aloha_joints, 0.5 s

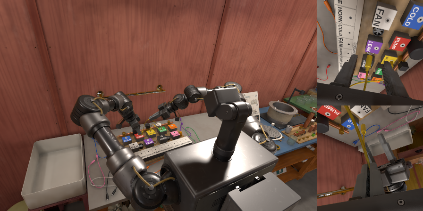R joints 104 28 -97 108 -36 -5 109, 572 19 295, 34 71 -62, -90 43 0, 3. L joints 112 23 -119 91 -44 24 79, 596 97 206, 6 -41 -91, 100 5 4, 46. Torso joints 719. Camera -231 407 922, 76 -41 -51, -43 -90 7
[1.957, 0.393, -2.076, 1.583, -0.763, 0.426, 1.377, 0.42, 1.818, 0.480, -1.698, 1.889, -0.633, -0.084, 1.896, 0.02, 0.719]

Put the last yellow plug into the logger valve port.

[1.936, 0.262, -2.093, 1.536, -0.816, 0.370, 1.420, 0.42, 1.817, 0.481, -1.698, 1.890, -0.632, -0.084, 1.896, 0.00, 0.719]
